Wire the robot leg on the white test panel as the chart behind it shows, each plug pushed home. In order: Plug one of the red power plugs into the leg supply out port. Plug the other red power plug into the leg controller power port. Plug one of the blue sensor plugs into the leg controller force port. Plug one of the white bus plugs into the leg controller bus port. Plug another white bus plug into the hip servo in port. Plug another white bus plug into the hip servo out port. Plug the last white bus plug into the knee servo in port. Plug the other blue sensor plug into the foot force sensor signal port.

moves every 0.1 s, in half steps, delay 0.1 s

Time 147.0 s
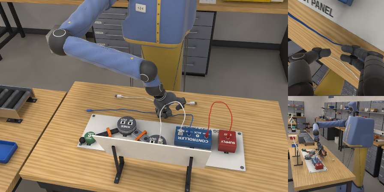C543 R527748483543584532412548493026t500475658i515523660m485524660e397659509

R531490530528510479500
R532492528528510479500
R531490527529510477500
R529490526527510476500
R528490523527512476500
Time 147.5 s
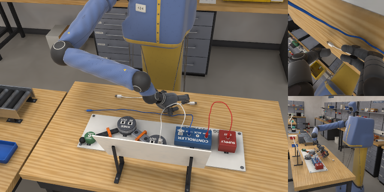C543 R536745490562564546424563515026t500475658i515523660m485524660e393677514

R527490522529512477500
R525490517525510480500
R520492514521508484500
R511496509512504491500
R505498503
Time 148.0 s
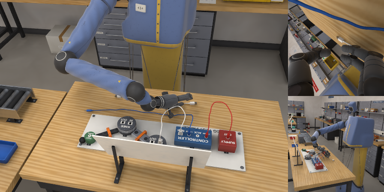C543 R541742495574544551436569534026t500475658i515523660m485524660e391691520

hold
hold
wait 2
R497498512504506505500
R494498522511510509500
R490500529514512512500
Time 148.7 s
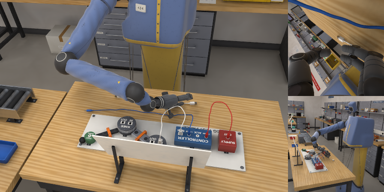C543 R541742495575543551436568537026t500475658i515523660m485524660e390693521

R488498532515514513500
R487500534517516514500
R487500534519516515500
R487498531519516515500
R488500532517516514500
